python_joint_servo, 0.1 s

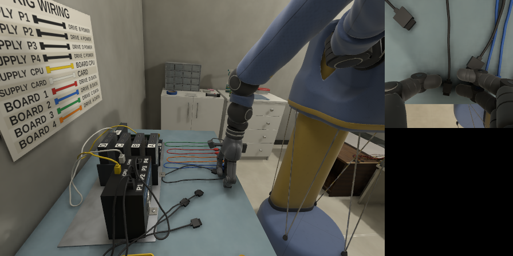R joints 120 31 121 126 38 -7 -54, 293 -719 805, 5 -5 -100, -100 7 -6, 24, tips 0 -24 159, 15 23 160, -15 23 160. Torso joints 684. Base. Camera 787 -902 1231, -91 9 -41, 7 100 7
arm.servo_j([2.093, 0.537, 2.118, 2.200, 0.669, -0.126, -0.936])
arm.gripper.move(0.024)
arm.move_thumb(0.000, -0.024, 0.159)
arm.move_index(0.015, 0.023, 0.160)
arm.move_middle(-0.015, 0.023, 0.160)
torso.move(0.684)
base.move(0.000, 0.000, 0.000)

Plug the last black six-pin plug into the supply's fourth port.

arm.servo_j([2.090, 0.537, 2.123, 2.205, 0.669, -0.134, -0.937])
arm.gripper.move(0.026)
arm.move_middle(-0.015, 0.025, 0.162)
